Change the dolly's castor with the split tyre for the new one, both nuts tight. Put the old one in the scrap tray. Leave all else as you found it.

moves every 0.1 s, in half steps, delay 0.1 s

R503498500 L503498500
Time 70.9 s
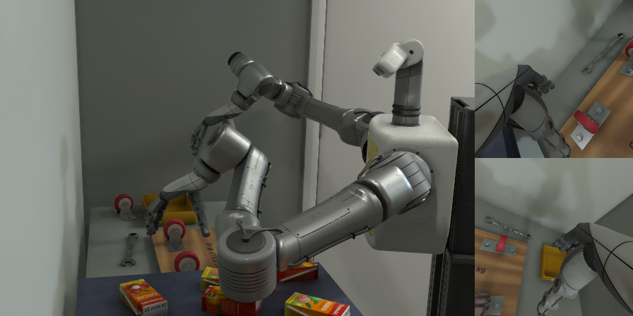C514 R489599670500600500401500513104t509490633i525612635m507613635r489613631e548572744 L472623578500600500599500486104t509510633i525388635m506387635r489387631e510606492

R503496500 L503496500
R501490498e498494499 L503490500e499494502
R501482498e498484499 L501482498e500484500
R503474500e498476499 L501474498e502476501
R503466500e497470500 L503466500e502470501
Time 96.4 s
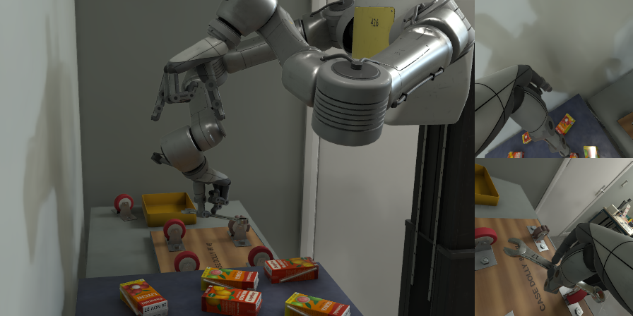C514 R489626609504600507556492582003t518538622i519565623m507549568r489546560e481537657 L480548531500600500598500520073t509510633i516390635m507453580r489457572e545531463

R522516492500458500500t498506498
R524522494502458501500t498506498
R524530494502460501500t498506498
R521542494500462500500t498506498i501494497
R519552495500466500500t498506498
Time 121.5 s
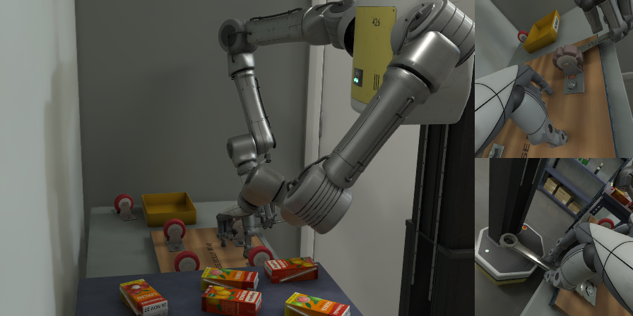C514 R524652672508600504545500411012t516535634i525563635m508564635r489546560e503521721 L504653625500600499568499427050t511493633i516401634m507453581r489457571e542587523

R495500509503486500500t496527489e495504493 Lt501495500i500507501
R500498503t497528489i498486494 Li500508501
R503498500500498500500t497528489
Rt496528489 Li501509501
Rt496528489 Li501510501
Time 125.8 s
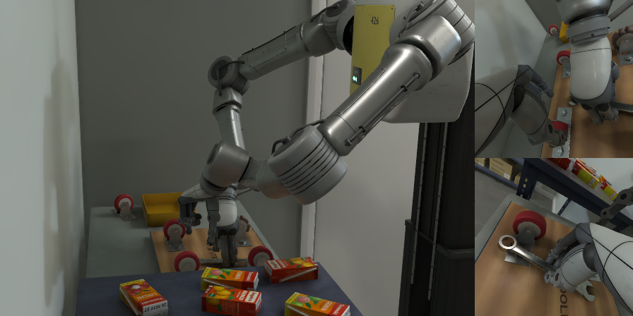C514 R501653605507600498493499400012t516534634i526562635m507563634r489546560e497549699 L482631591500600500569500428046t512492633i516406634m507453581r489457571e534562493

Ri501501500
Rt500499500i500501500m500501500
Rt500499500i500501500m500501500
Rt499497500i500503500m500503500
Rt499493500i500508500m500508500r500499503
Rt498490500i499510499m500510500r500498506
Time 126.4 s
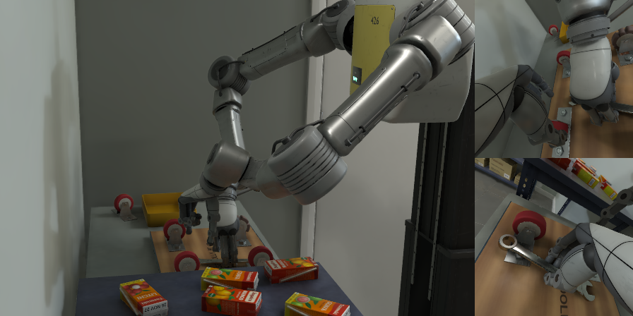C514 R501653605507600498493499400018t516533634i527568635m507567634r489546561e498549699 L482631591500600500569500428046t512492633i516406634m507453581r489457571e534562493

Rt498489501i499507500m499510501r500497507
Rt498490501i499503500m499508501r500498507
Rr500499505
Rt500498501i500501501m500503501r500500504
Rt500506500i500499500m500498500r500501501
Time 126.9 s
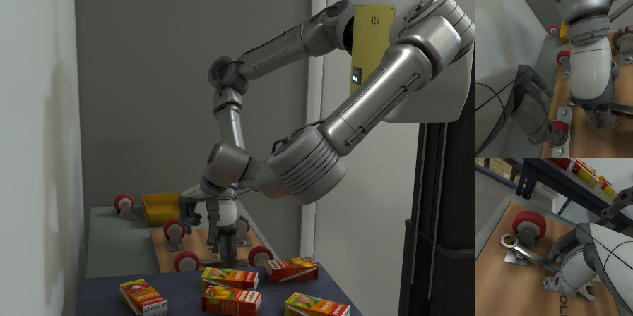C514 R500653605507600498493499400033t515527634i526575636m506577635r489543571e498549699 L482631591500600500569500428046t512492633i516406634m507453581r489457571e534562493

Rt501514497i499494499m500494499r500501498
Rt502522494i499490497m500490497r500500497
R503502500t502518495m500492498r500500497
R503492500t498489502i501504501m501503502r500500502
R503484500t497485504i500505502r500500503
R503480500t497484503i500506502m501505503
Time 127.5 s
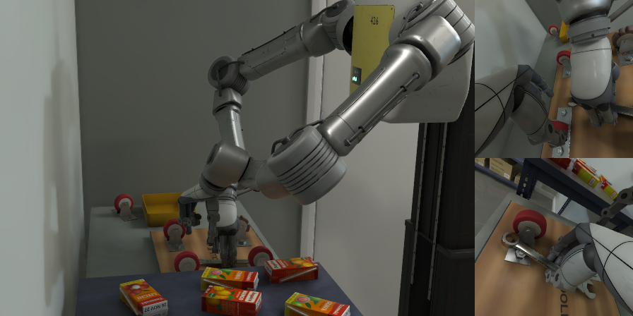C514 R500653605507600498493499400016t517538632i525570634m506571634r489544568e498549699 L482631591500600500569500428046t512492633i516406634m507453581r489457571e534562493

R503482500t499494501i500502501m500501501
R501488498t500501500
Ri500499499m499499499
R503498500
Rt500501499
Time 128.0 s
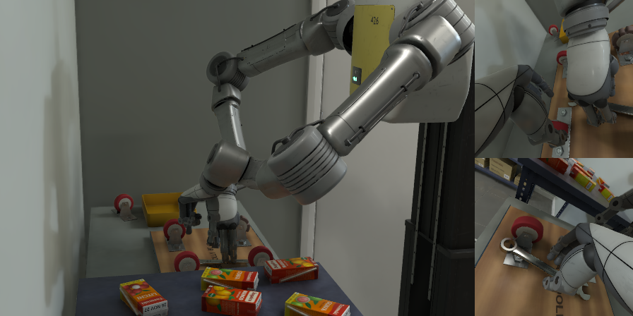C514 R500650605507600498493499400031t515526635i526574636m507574636r489544571e496546699 L482631591500600500569500428046t512492633i516406634m507453581r489457571e534562493

hold
hold
hold
R503498500
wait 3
Rt499496501i499506502m500496498
Rt497485502i497518503m499482485
Rt496476502i496529502m499474466
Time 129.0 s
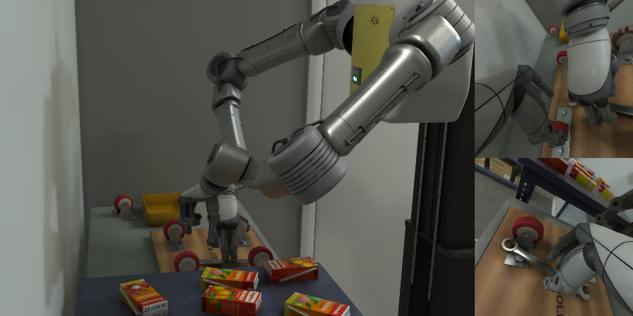C514 R501649605507600498493499400033t514525634i525577636m506572634r489544571e497546700 L482631591500600500569500428046t512492633i516406634m507453581r489457571e534562493

Rt495468499i495530498m500479454
Rt496476497i494520496m501491462
Ri495509497m501498482
Rm501499494
Rm500500497
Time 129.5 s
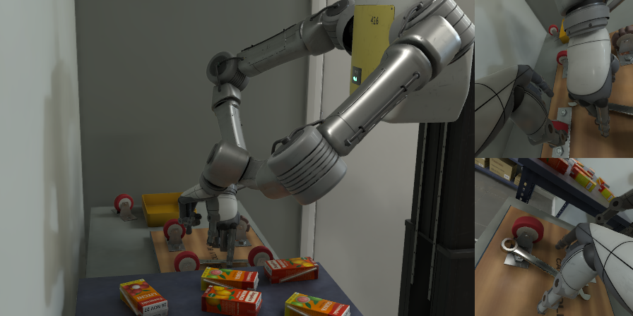C514 R501649605507600498493499400072t509491633i517611635m506546583r489544571e497546700 L482631591500600500569500428046t512492633i516406634m507453581r489457571e534562493

Rt500503500i499498500m500501497
R503494500t501507501i500495501
R503488503500502500500t502510501i500492501
R503480513500508497500t502510500i500490500
R502472523500512497500t502510500i500489500
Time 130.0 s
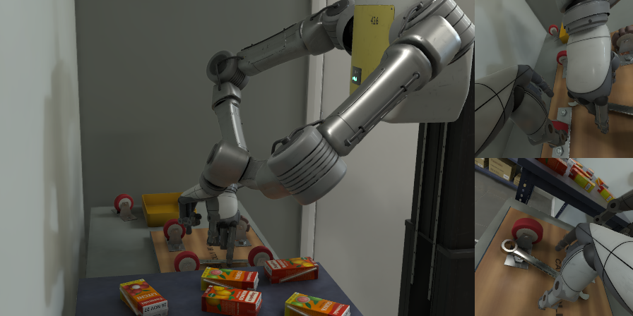C514 R501647606507600498490499400058t510500634i516603636m506547580r489544571e497545702 L482631591500600500569500428046t512492633i516406634m507453581r489457571e534562493

R505464535500520497500t502510497i500490498
R505464548499528494500t502510494i500490494
R504466558498532493500t503510491i500490491 L506500508501496498500
R503470562498534493500t502510491i500490490 L512504517503490497500
R503476565498536493500t502510494i500490494 L522510536505480497500
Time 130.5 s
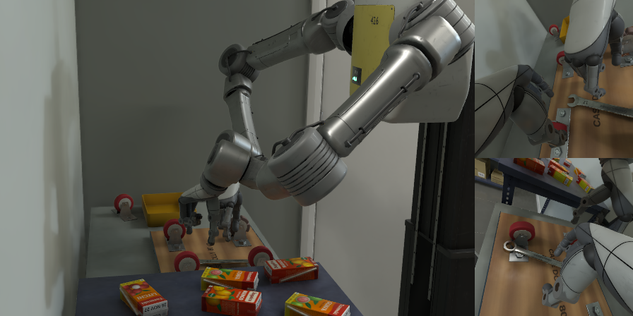C514 R501639618511599495468499405035t513515627i516586628m506547580r489544571e505541715 L483632592501600501570500429046t512492633i516406634m507453581r489457571e534563493

R505480566497536495500t502509497i501490497 L532518558507470495500t500499498i500502498e523570550
R505484566497536495500i501490500 L543524577511460493500t501495495i500505495e537588572
R505488566497536495500i501495500 L550528588514454493500t502492492i500508492e551596589
R505494566497536495500t501502500i501495500 L554530591514450493500t502491491i500510491e564592602
R506500565497536495500t500503500i500496500 L556534593514450496500t502490494i500510494e573586610
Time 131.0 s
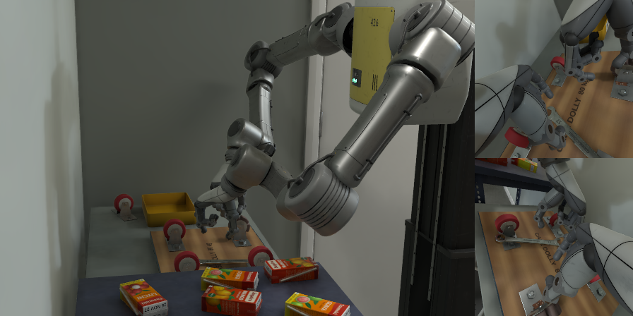C514 R502634638514598487436499424018t516526622i518573624m506547580r489544571e528539736 L494639614506599513592500461033t514483625i516416626m507453581r489457571e546587514

R505504563497538495500t500503500i500496500 L554534591515450497500t502491497i501510498e579574615
R505512563495536496500t501505500 L552536587514452499500t501493499i501510500e579560612
R503522562494534498500t500502499i500497499 L546536577513458500500i501505500e571544603
R504532558495532496500t500507498i501492497m500500498r500500498 L539534563510466500500t501497500i501506500e559528585
R506540546495528496500t500502500i500499500m500500501r500500501 L527524540507478501500t501497500e538514557
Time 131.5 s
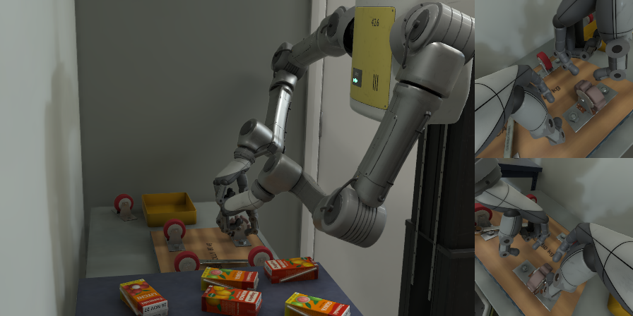C514 R502638653513597479416500446012t516530622i518569624m507547580r489544571e545541744 L505648635501597525600500498018t516474622i518427624m507453581r489457571e563600537

R505548535496522499500t500504500i500497499m500500499r500500499 L515516520504488501500t500497500
R503546521500514500500t500499501i500504501m500500501r500500501 L506508508t501495500
R502538510500508500500i500502500 Lt500498500i500502499
R502526504 Lt500494498i501507497m500500498r500500498
R503516503 Lt500498500i500500499m500500499r501500500
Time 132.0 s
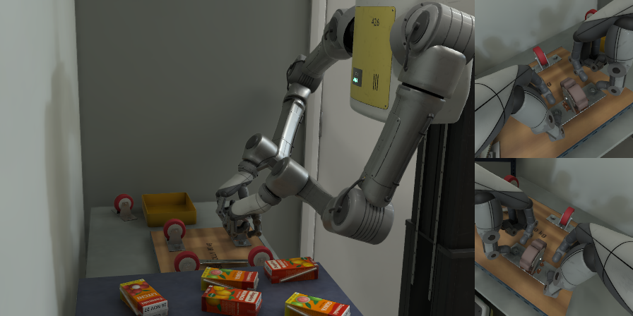C514 R503650661512596474409500459009t517532622i518569623m507547580r489544571e558550744 L508651640498596528600500506011t516470622i518431624m507453581r489457571e568602545

R503506500 Lr500500501
Li499496501m500500501r500500501
L503498497
hold
hold
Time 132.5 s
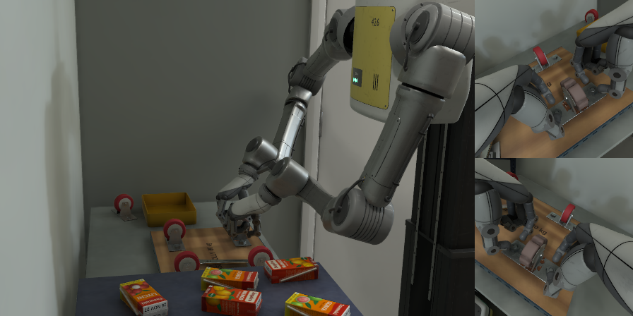C514 R503651661512596474409500459009t517532622i518569623m507547580r489544571e559552743 L508651639498596528600500506010t517468622i518430623m507453580r489457571e568602545

hold
R503500497 L502500501
R504502493502502501500 L501502506
R505506488 L501506508e490496510
R507508485 L501508511e481494508
R506510487 L501510508e479492506
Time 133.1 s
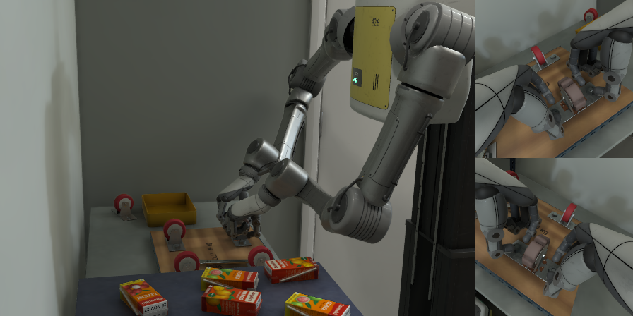C514 R503653659511596475408500460009t517532622i518569623m507547580r489544571e559555742 L508652641498596527600500506010t517468622i518430623m507453580r489457571e567601546

R504510493 L501512506e482492503
R503508497 L502508501e482492500
R501504498 L506504499e481492498
R494500495 L513502500e485494496
R484498494 L519500495e492498494
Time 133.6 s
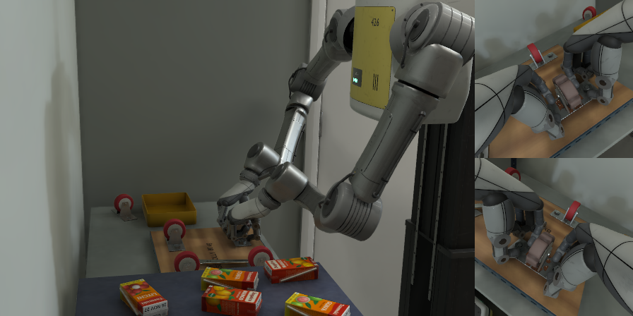C514 R503655658511596475408500460009t517532622i518569623m507547580r489544571e560557741 L508655642498596528600500506010t517468622i518430623m507453580r489457571e563600546

R483498514 L513498475e498500475
R488498537 L500498459e498500462
R502500541t501505499 L482502462i500503500e490496471
R525500520 L469500487e483492496
R530498489t500501500 L479496519e486492527
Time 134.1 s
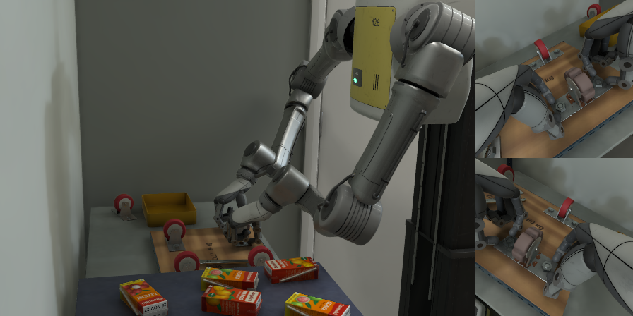C514 R503655664511596475408500460009t517532622i518569623m507547580r489544571e562555743 L506655636498596528600500506010t517468622i518430624m507453580r489457571e560599540

R521498463 L501498540e496496543
R499498460 L520496535e506502534
R477498478i500498500 L532498511t501495499e515508510
R474498510 L523500478e512508479
R485498534 L506498458t500499500e502502463
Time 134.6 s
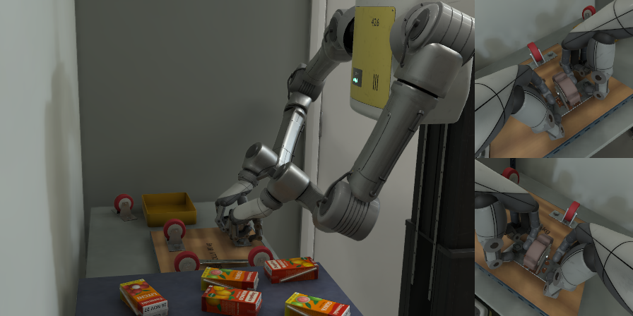C514 R502655658511596474408500460012t516530623i518570624m507547580r489544571e559557741 L510655642498596528600500506010t517468622i518430624m507453580r489457571e561599545

R505498538 L484500463t500501500e492496472
R525498520t501504499 L472500487t500501500i500503499e484492497
R530498489t500501500 L481498520i500501499e486494527
R521498463 L501498540e494496542
R496500461 L519496534t501496500
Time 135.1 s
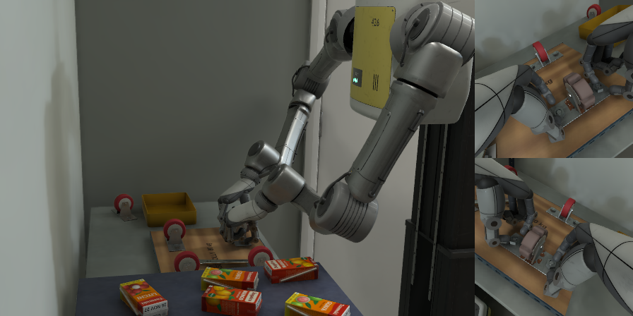C514 R505654660511596475408500460010t517533622i518571624m507547580r489544571e562556742 L506655640498596528600500506013t516471622i518431623m507453580r489457571e559599544

R475500477 L531498510
R475498508 L523498478
R486496535 L506498458
R504496539t501504499 L484500463
R525498520t501504499e525490510 L470500486e478492495
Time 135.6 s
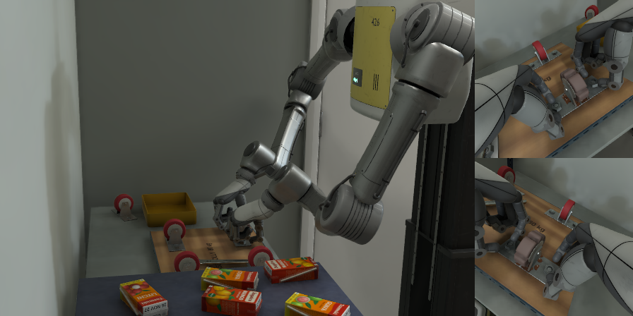C514 R501655663511596475408500460010t517532623i518570624m507547580r489544571e560555742 L508655636498596528600500506009t517467623i518430623m507453580r489457571e562600540

R530498489t500501500e512502502 L479498519e480490525
R519500464 L501498540e493496543
R496500461 L520496535t501496499e506502534
R477498478 L531498513e515506510
R474496510 L523498478e512506479
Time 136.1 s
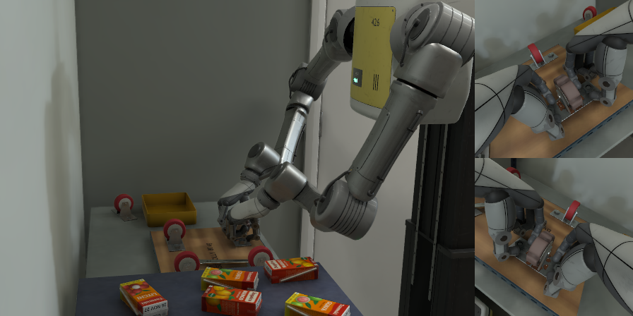C514 R503655658511596475408500460009t517533623i518570624m507547580r489544571e560556741 L508654642498596527600500506010t517468623i518431623m507453580r489457571e560599545

R485496534 L506498458e503502461
R505498538t501504499 L484502463i500502500e492496472
R525500520 L470502486e484494497
R530500489 L479498519e487494525
R519498461 L501496540e494496542
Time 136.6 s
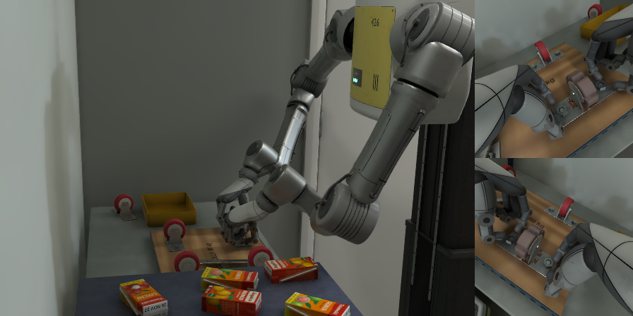C514 R504654663511596475408500460010t517533622i518571624m507547580r489544571e562555743 L506655638499596527600500506013t516471623i518431624m507453580r489457571e560599541

R496498461t500499500 L520496535e506502534
R477498478 L531498513t501495499e514506511
R474496510 L523498478t500499500e512506479
R486496535t500501500 L504498457e503502461
R505498538 L484500463e492496472
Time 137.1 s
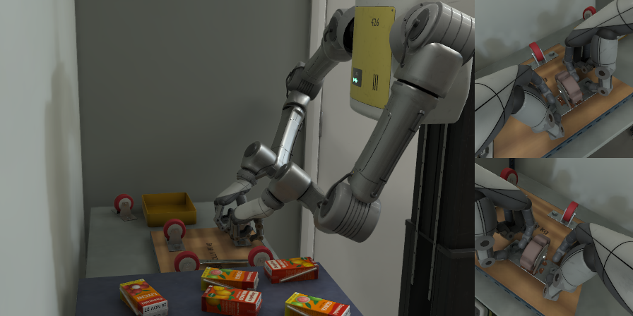C514 R501654660511596475408500460014t516528623i518570624m507547580r489544571e557556741 L510654640498596528600500506010t517467622i518428625m507453580r489457571e561599543

R526500519t501504499 L472500487i500502499e483492496
R530500489t500501500 L481498520e484494526
R519498464 L501498540e496498543
R496498461 L519496534e507502532
R477498478 L531498510t501495499e515506510
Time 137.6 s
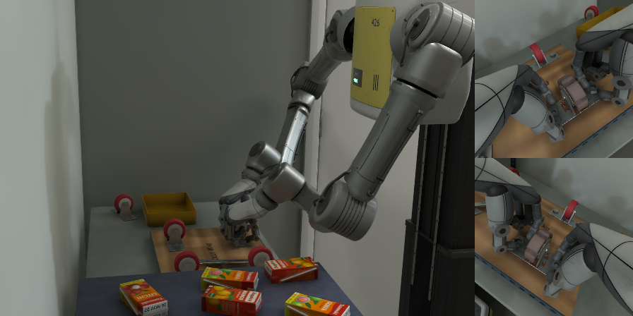C514 R504654659511596475408500460010t517532622i518570624m507547580r489544571e560556741 L507654642498596527600500506011t516469623i518431624m507453580r489457571e560599545

R474498510 L523498478t500499499e512506479
R486496533 L506498458e502502463
R505496538t501504499 L484500463e490496474
R525498520 L470500486e484492497
R530500489 L481498520e486492527
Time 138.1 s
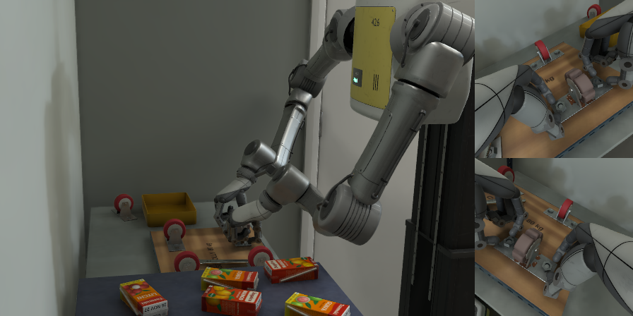C514 R502654664511596475408500460010t517532622i518570624m507547580r489544571e560554742 L507654636498596527600500506010t517468622i518430624m507453580r489457571e561599539

R519500464 L500498541e494496542
R496500461 L519496534e506502534
R478498477 L531498510t501495500e515508510
R474496510 L523498478t500498500e512506479
R485496534 L506498458e502502463
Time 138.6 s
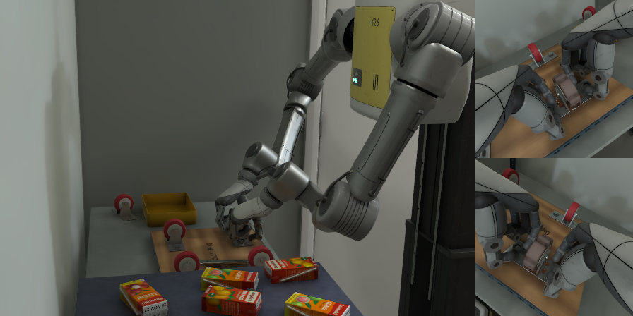C514 R502654658511596474408500460011t516530623i518570624m507547580r489544571e558556741 L510654642498596528600500506010t517468622i518430624m507453580r489457571e561599545

R504498539 L484500463t500501500e492496472
R525500520 L472500487e484494497
R530498489 L481498520e486494527
R519498464 L500498541e494496542
R496498461 L519496534t501496500e506502534
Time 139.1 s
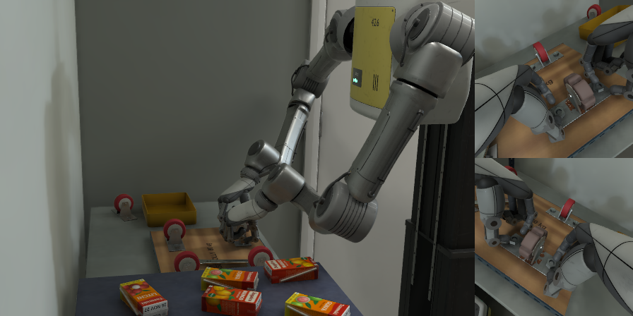C514 R504654662511596475408500460010t517533622i518572624m507547580r489544571e562554743 L506654639499596527600500506014t516472623i518430624m507453580r489457571e559599541

R478500477 L531498510e514506509
R474498510 L523498478e512506479
R485496534 L506498458e505502463
R504496539 L484500463e492496472
R525498520 L470500486e483492496
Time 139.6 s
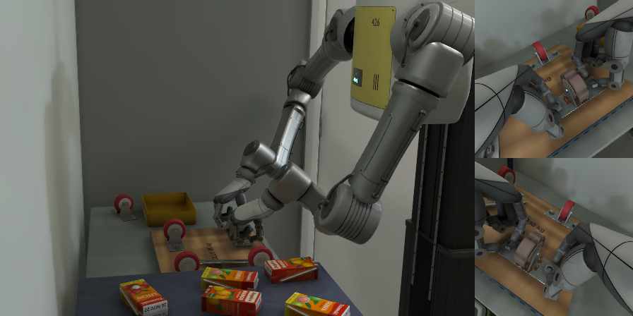C514 R501654663511596475408500460010t517532622i518570624m507547580r489544571e560554742 L508654636498596528600500506010t517467623i518430624m507453580r489457571e561599539

R530500489 L481498520e484494526
R521500463 L498498540e493496543
R507498464 L509496533e500500534
R495498481 L513496513t501495499e506502515
L512498502e505502504
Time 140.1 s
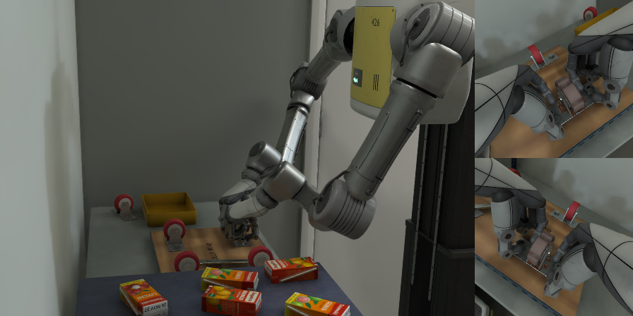C514 R504654658511596475408500460009t517533622i518570624m507547580r489544571e561556742 L507654642498596527600500506010t517468623i518430624m507453580r489457571e559598545

R498498496 Le500500503
R501498498 Lt500501500
hold
R500498500 L504498498
R493498496 L513500500
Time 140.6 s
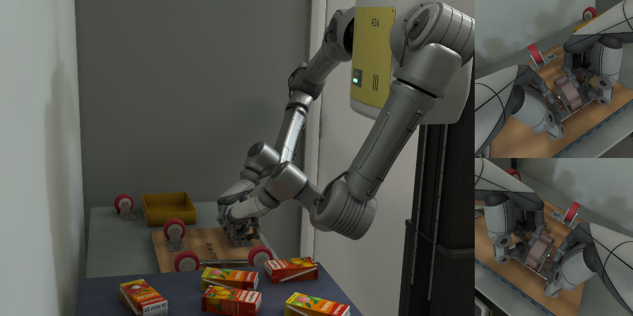C514 R504654658511596475408500460009t517533622i518570624m507547580r489544571e559556741 L508654642498596528600500506010t517468622i518430624m507453580r489457571e560599545

R485498496 L521500497
R484498516 L515498476
R488498537t500501500 L502500457
R504498539 L482502462e490494471
R525498520 L470502486i499504499e481490495
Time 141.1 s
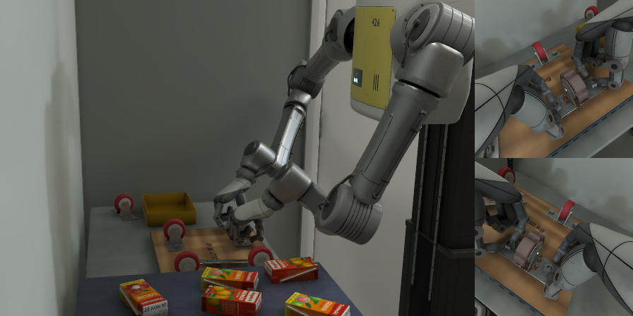C514 R501654663511596475408500460010t517532622i518570624m507547580r489544571e560554743 L508654637498596527600500506011t517468622i518430624m507453580r489457571e561599539

R529498487 L479496519i500501500e484492526
R521500463 L501496540e494498542
R499500460 L522496533t501496499e504502532
R478498477 L532498511t501495499e515506510
R474496510 L523498478t500498500e512506479
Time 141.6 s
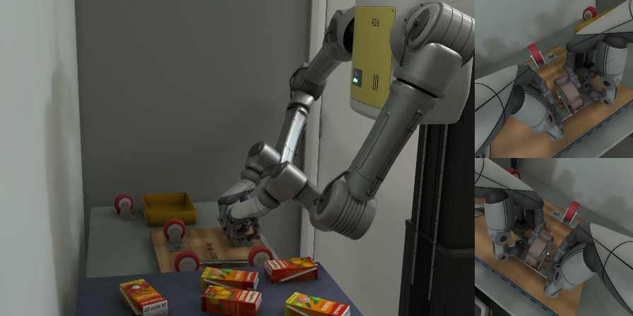C514 R502654658511596475408500460010t517532623i518570624m507547580r489544571e559556741 L509654642498596528600500506010t517468622i518430624m507453580r489457571e561599545

R485496534 L504500457e502502463
R505498538 L482502462t500501500e492496472
R527498520t501503499 L470500486i500504499e485492496
R530498489 L481496520i500501500e486494527
R518498463t500500499 L501496540e494496542
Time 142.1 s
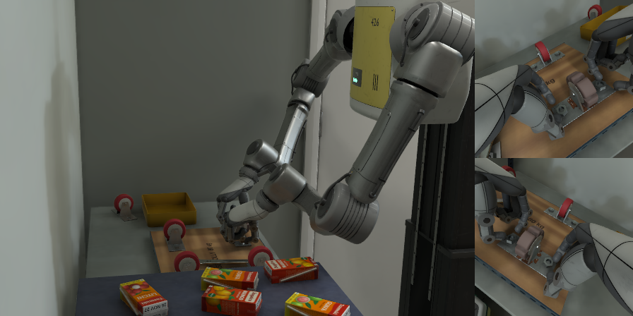C514 R504654664511596475408500460010t517532622i518570624m507547580r489544571e562554743 L506654637498596527600500506011t516470623i518431624m507453580r489457571e560599540

R498500459t500499500 L519496534e504502532
R478500477 L532498511t501496499e514506509
R475498508 L523498478e512506479
R485496534t500501500 L504498457t500499500e505502463
R505496538 L484502463i499502499e492496472
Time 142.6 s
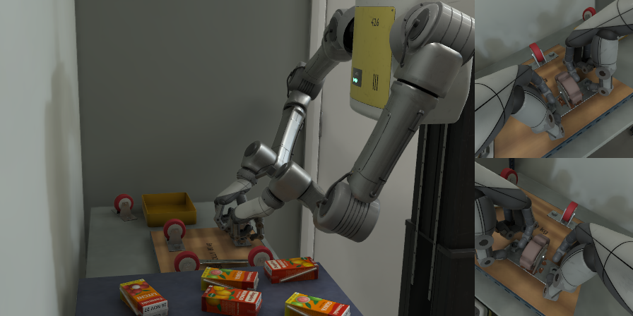C514 R501654662511596475408500460012t516530622i518570624m507547580r489544571e559555742 L510654638498596528600500506011t517468622i518428625m507453580r489457571e561599541

R527498520t501504500 L473502486e483494496
R530498489t500501500 L481498520e487494525
R518498463 L500496541e496496543
R498498459 L519494534e506500534
R478500477 L531496510t501496499e514506509
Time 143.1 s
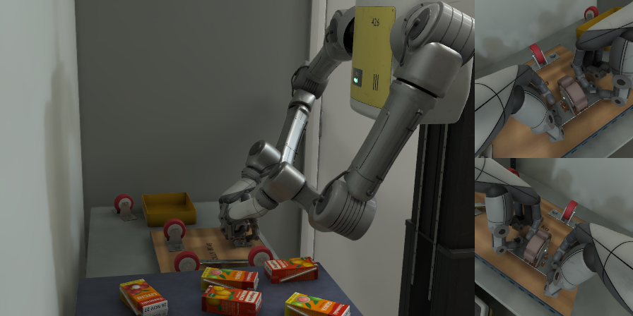C514 R505654659511596475408500460010t517533622i518571624m507547580r489544571e562555742 L507654642498596528600500506012t516470623i518430624m507453580r489457571e559598544

R475498508 L523498478t500499500e512506479
R485496534 L504500457e503502461
R505496538 L484502463i500502499e492498472
R527498520t501503499 L473500486i501503499e484494494
R530498489t500501500 L481498520e487492525
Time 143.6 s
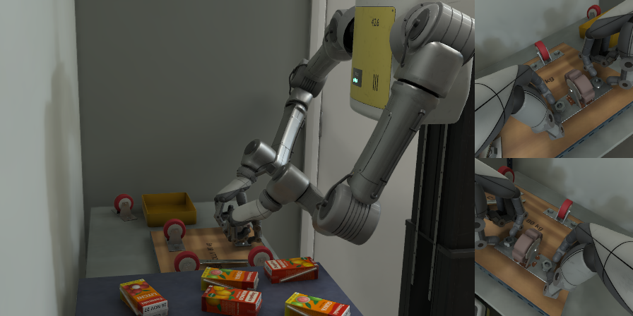C514 R503654664511596475408500460010t517532622i518570624m507547580r489544571e562554743 L506654636498596528600500506010t517468622i518430624m507453580r489457571e559599539

R518500463 L500496541e494496545
R496500461 L519496534e506502534
R477500478 L531498510t501496499e514506509
R474498510 L523498478e512506479
R485496534 L507500457e505504463
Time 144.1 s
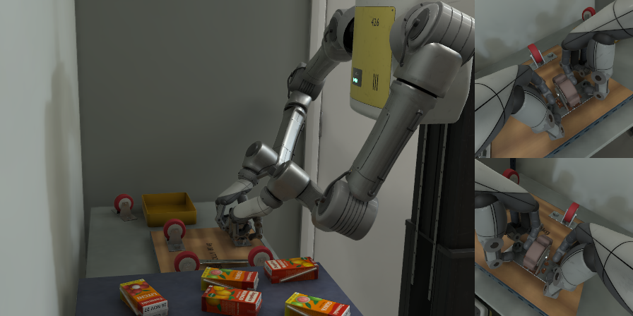C514 R502654658511596474408500460012t516530623i518570624m507547580r489544571e559556741 L510654642498596528600500506010t517468622i518431624m507453580r489457571e560599545

R496496533 L495500465t500501500i499502499e497500472
R509500515 L490500487i500503499e494496492
R509500505 Le493496502
L498498499
R504498498 L501498498
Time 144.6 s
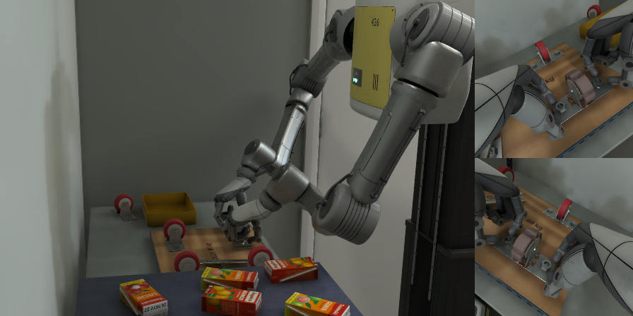C514 R501654664511596475408500460010t517532622i518570624m507547580r489544571e561554743 L508654636498596528600500506010t517468622i518430624m507453580r489457571e560599539

hold
hold
hold
R505498497499504502500t500498500i500501500 L502500504500488503500t500501500i500499500
R505500494499508504500 L502500510501478506500
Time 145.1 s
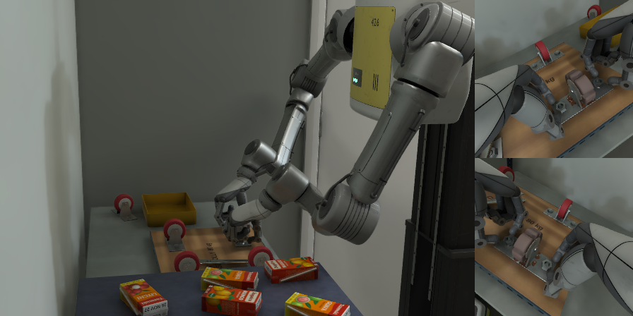C514 R501654663510596474408500461010t517532622i518570624m507547580r489544571e562554743 L508654637497596528600501509011t517468622i518430624m507453580r489457571e561599541

R508500491499510504500 L504500514499476507500
R510500488498512506500 L503502513499478507500e504500539
R507500488498512506500 L502500507499486504500e492496522
R505500491499510504500t500502500i500498500 Lt500498500i500502500
R502500494t501505500i501495500 Lt501495500i500505500
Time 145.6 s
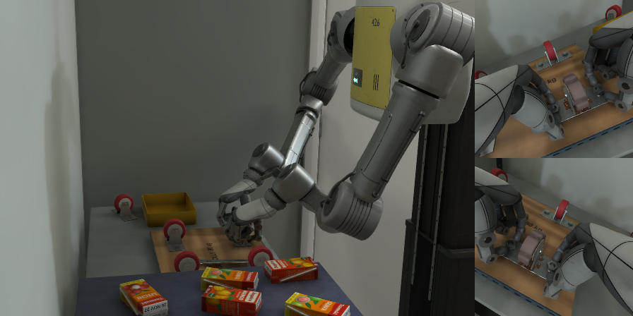C514 R503654661504596472404495471012t516531622i518570624m507547580r489544571e570561741 L508654639489596526597505525011t516469622i518430624m507453580r489457571e563600548

Rt501505500
Rt501505500i501494500 Lt501495500i500505500
Rt500502499i500498499 Lt500499500i500501500
Rt500504499i500496498m500500499r500500499 Lt500497499i500503499m500500499r500500499
Rt501507497i501493496m500500497r500500497 Lt500494498i501506497m500500497r500500497
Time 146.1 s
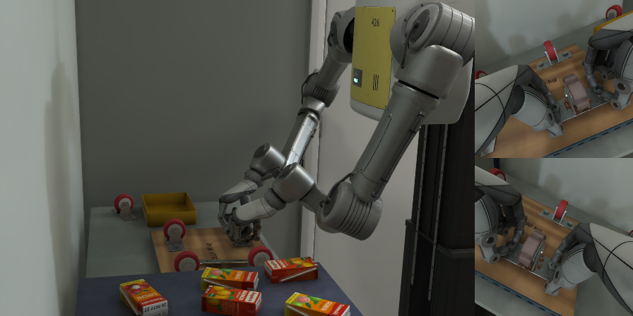C514 R503654661503596472404495471005t517535622i519566624m507547580r489544571e571561740 L508654639489596526597505524005t517465622i518434624m507453580r489457571e563600548

Rt501508498m500500496 Lt500493497i501507496m500500496
R501498498500502500500t500508498i501493497r500500497 L501498498500502500500t500493498r500500497
R503496500500512500500t501507498m500500497r500500497 L501498498500512500500t500492498i501507498m500500497r500500497e476490485
R504496498500524500500t500507498m500500497r500500497 L501498498500524500500t500492498m500500497r500500497
R504496498502540501500t500507498m500500497r500500497 L500496497500540500500t500492498m500500497r500500497e454478455
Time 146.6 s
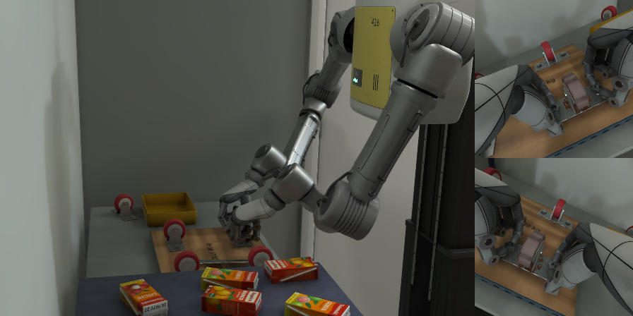C514 R503654661501596472402495480003t517537622i519565623m507547574r489544566e573563739 L508654639491596526599505515003t517464622i519435623m507453574r489457566e560599544

R504496498502546501500t500507498m500500497r500501497e543538476 L500496497502546501500t500492498i501507497m500500497r500499497
R503498497500512500500 L501496498502512501500
R498498499500468500500t500507497m500500497r500501497 L503498500500468500500t500493498m500500497r500499497e525512536
R499498502502444501500t500507498m500500497 L504498501498444499500e518508559
R499496502500442500500t500507498m500501497r500501498 L504496501500442500500t500492497m500499497r500499498e510500563
